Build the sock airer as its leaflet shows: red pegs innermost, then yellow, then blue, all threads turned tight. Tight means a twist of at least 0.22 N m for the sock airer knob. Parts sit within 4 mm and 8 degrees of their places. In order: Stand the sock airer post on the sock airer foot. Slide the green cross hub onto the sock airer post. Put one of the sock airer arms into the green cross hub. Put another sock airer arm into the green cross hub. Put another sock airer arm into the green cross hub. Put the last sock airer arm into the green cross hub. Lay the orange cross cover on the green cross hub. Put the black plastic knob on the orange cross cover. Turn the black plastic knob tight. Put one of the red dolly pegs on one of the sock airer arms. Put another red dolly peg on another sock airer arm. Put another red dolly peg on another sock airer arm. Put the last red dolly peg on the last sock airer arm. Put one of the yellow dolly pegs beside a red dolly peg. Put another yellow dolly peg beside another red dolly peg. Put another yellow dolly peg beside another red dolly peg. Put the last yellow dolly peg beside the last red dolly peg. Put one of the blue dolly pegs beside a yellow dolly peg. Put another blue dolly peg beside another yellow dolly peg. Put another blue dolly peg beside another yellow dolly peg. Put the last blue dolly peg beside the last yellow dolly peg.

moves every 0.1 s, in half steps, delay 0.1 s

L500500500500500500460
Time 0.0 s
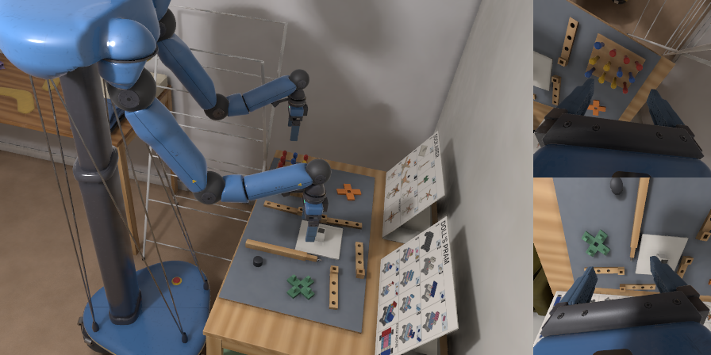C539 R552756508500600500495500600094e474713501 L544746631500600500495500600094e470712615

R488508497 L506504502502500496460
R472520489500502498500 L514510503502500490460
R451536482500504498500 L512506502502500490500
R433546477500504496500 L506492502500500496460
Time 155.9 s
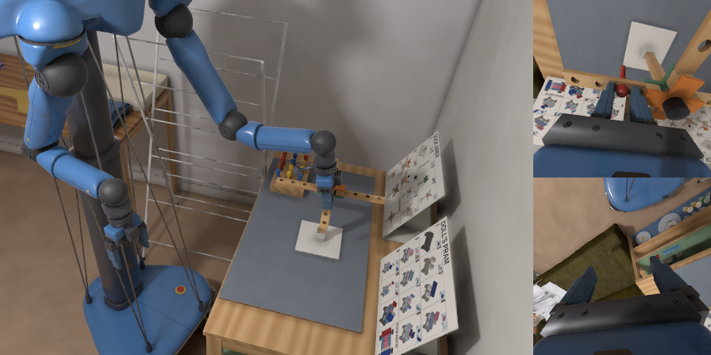C539 R420760474511599492558500581094e348701525 L568739520521598495521500598030e488698563

L499440532500498500500
L497442564500496500500
L496462592498496500500
L496486604498494500503
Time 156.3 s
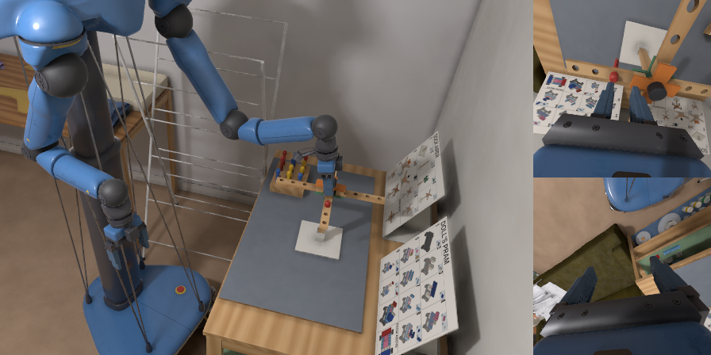C539 R420760474511599492558500581094e348701525 L568729525521598495521500598030e489698565

L497506610500494502500
L496516608500494502500
L498524606500494500500
L496528604502494500500
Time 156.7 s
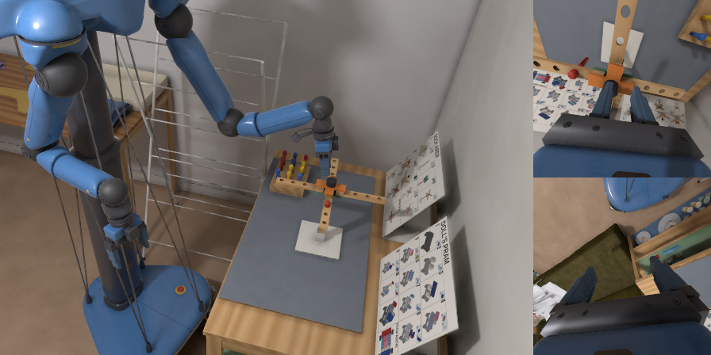C539 R420760474511599492558500581094e348701525 L567727551521598495516502599033e485703576

L496532604502494500500
L496534604500494500500
L496534602500494500500
L496536602502494500500
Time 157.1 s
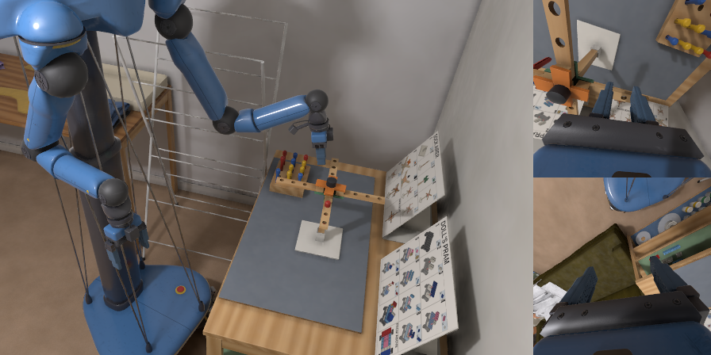C539 R420760474511599492558500581094e348701525 L566734574521598496512502599033e480707586

L496538602502492502500
L496538602500492500500
L496538600500494500500
L494540600502494500500
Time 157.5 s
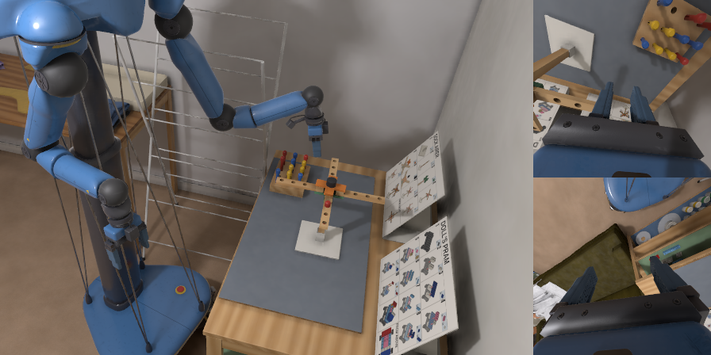C539 R420760474511599492558500581094e348701525 L565743597521598497507502600033e477709594

L494542600502494500500
L494546600502494500500
L496550596502494500500
L496556590502494500500
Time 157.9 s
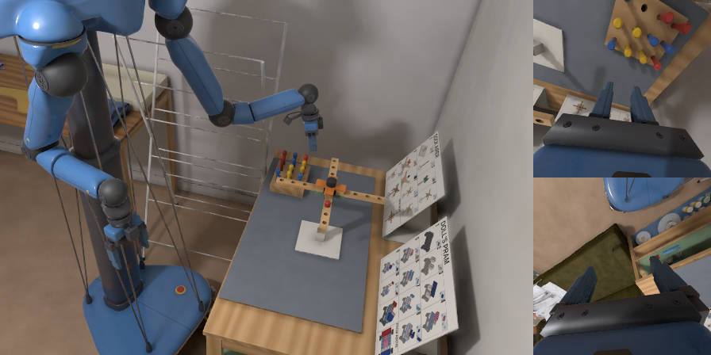C539 R420760474511599492558500581094e348701525 L564752619521598498502501600033e476709600

L495560576502494500500
L496562560
L498556538502498500500
L499546520
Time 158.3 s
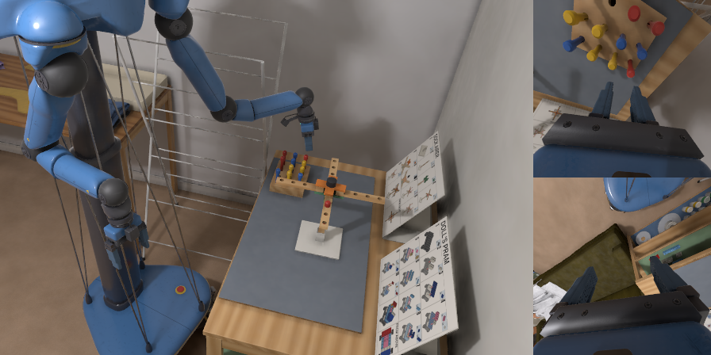C539 R420760474511599492558500581094e348701525 L563765636520598499498501600033e477707606

L500532508
L500520500500498500500
L500508498
hold
